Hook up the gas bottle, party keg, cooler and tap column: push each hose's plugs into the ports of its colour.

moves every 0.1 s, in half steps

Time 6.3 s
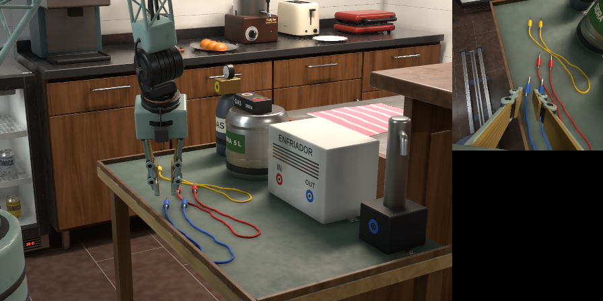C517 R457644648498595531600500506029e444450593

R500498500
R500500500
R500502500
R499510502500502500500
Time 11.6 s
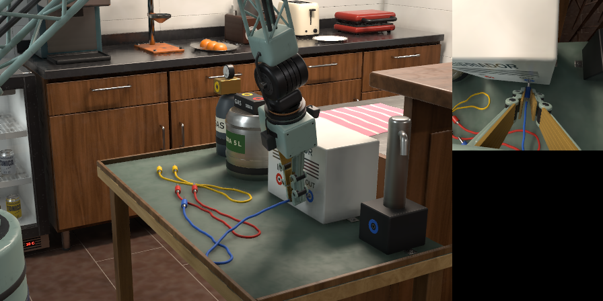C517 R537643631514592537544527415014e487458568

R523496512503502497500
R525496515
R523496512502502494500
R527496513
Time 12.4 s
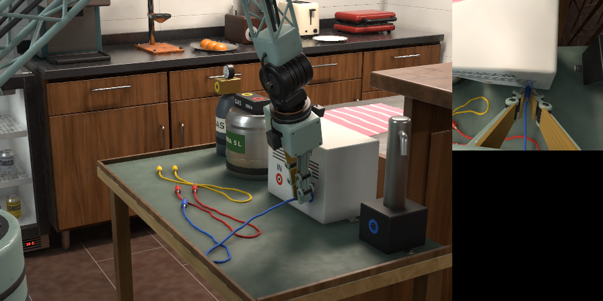C517 R541643633515592537544527415014e488460568

R523496512
R530496517504502495500
hold
hold
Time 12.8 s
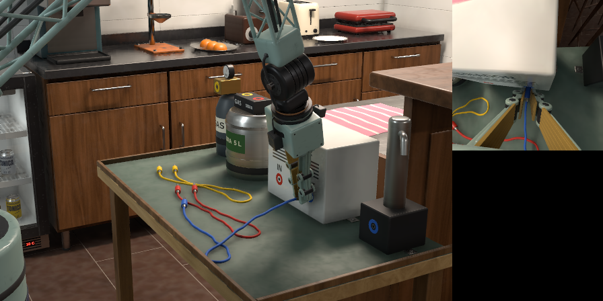C517 R541643633515591538544528415014e488460568

R518496510501502498500
R509498505501500498500
R503498503501500498500
R498498499500502500500
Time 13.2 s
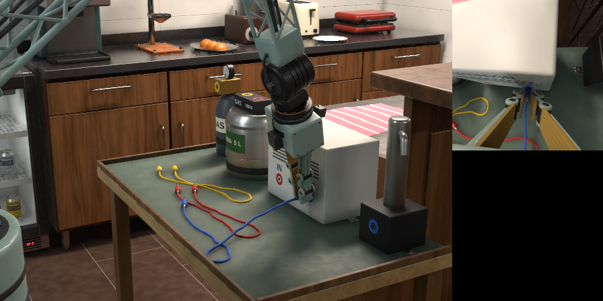C517 R541643633515592537545528415014e488460568

hold
R498500499500500500514
hold
hold
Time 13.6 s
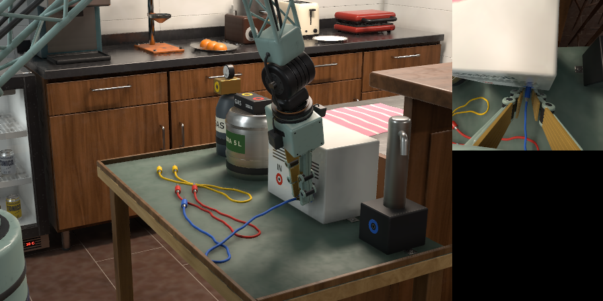C517 R541643633515592537545527415029e488460568

hold
hold
hold
R496484492
R489468488501498498500
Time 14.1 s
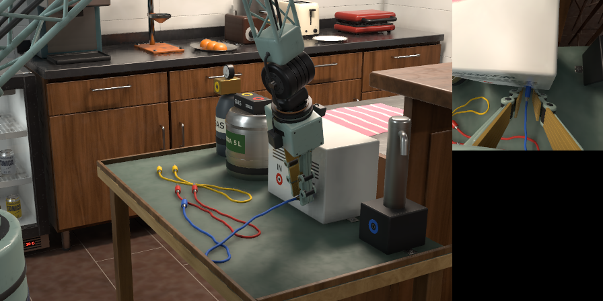C517 R541642632515592537545527415028e487459567

R464456488501490496500
R436462495499480496500
R410476505496466492500
R396494515497456490500
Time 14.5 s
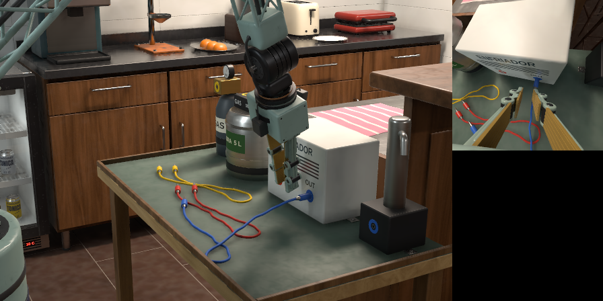C517 R529633631513591539558525422028e479450565

R389508521497452490500
R388508523497450490500
R387510522497448490500
R387512521498448489500
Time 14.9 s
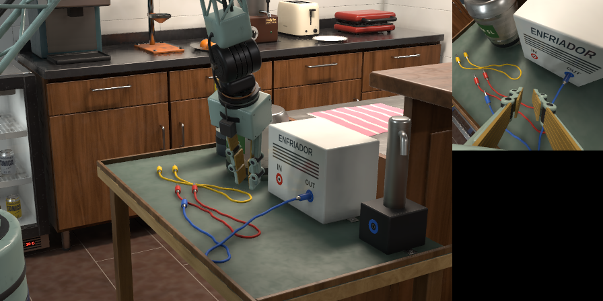C517 R505634636508591540584516448028e470447572

R388512523500448487500
R388512525500448487500
R390516524498448487500
R396518526500450487500
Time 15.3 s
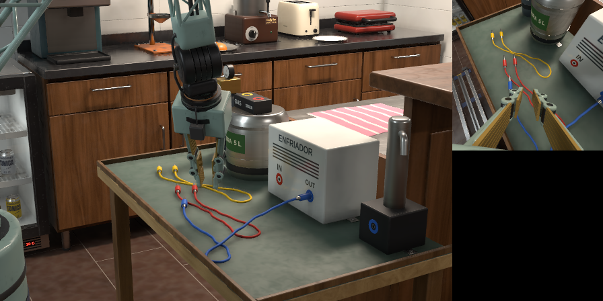C517 R482636642503591541599504484028e459446580

R419526525501462492500
R446532522499474497500
R471532517497486501500
R492524512
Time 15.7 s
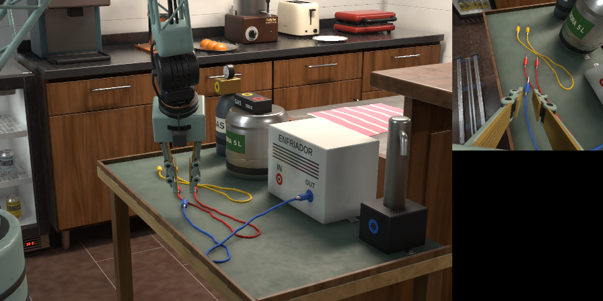C517 R469642646499591540600499504028e454450588

R501514504
hold
hold
R500498500
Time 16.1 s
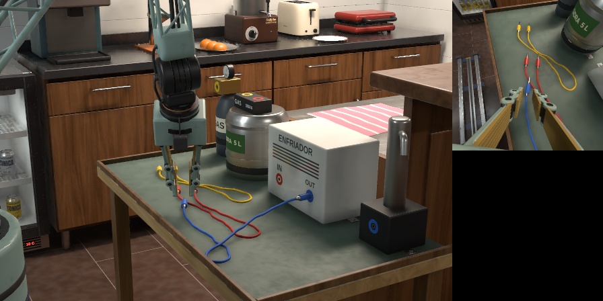C517 R469644647498592540600500505028e455452589

R499500502500500500497
R498508506496500501500
R496518511491500501496
R495528515487500500500
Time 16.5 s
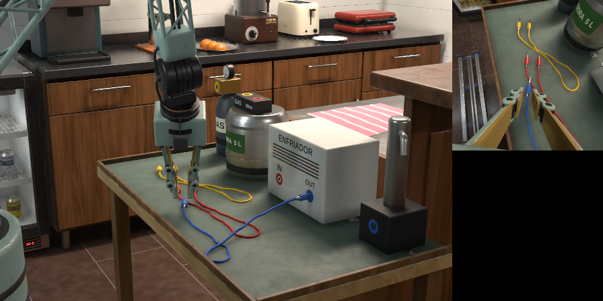C517 R468647649498593536600501505024e454453591

R496532518486502497500
R499532515
R500526513
R500516506500500500500
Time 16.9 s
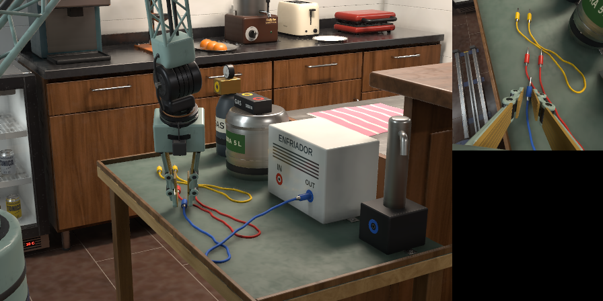C517 R468653652499595531600500504024e453459597

R500512506
hold
hold
hold
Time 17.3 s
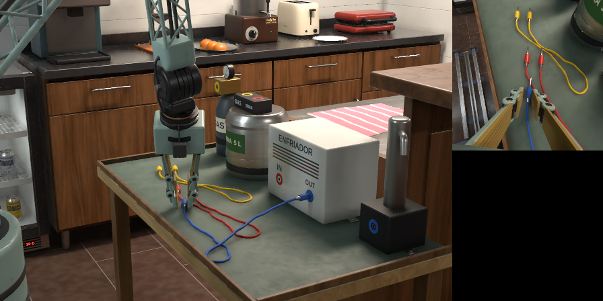C517 R468654652499595531600500504024e453460598

R500500500500500500476
hold
hold
hold
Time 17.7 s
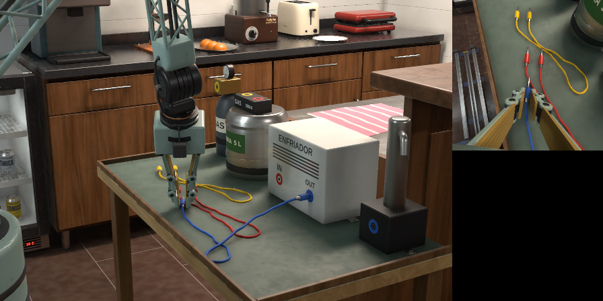C517 R468654652499595531600500504015e453460598

hold
hold
hold
hold
R500482500503500499500
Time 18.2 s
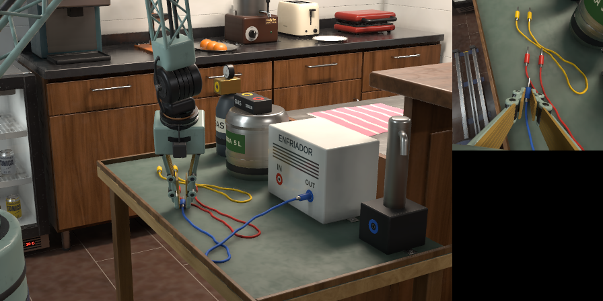C517 R468654652499595531600500504014e453460598

R503462497
R520448479503506499500
R543450462502514501500
R561458445501522504500
